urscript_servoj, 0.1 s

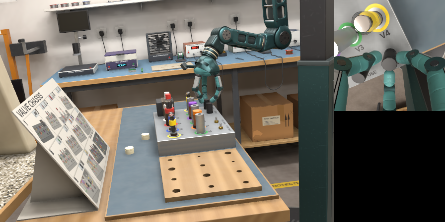R joints -61 -12 118 6 -62 169, 224 278 100, 5 7 -100, -33 -94 -8, 26, tips 0 -22 153, 18 10 152, -19 11 152. Torso joints 831. Base. Camera -509 1491 452, 59 -77 -26, -81 -58 -10
servoj([-1.0622, -0.2143, 2.0677, 0.1133, -1.0777, 2.9487])
rq_move(210)
set_thumb([0.000, -0.022, 0.153])
set_index([0.018, 0.010, 0.152])
set_middle([-0.019, 0.011, 0.152])
set_torso([0.831])
set_base([0.000, 0.000, 0.0000])

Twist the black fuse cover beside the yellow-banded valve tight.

servoj([-1.0625, -0.2140, 2.0693, 0.1119, -1.0801, 2.9493])
rq_move(203)
set_thumb([0.000, -0.024, 0.153])
set_index([0.020, 0.012, 0.152])
set_middle([-0.021, 0.012, 0.152])
set_base([0.000, 0.000, -0.0004])
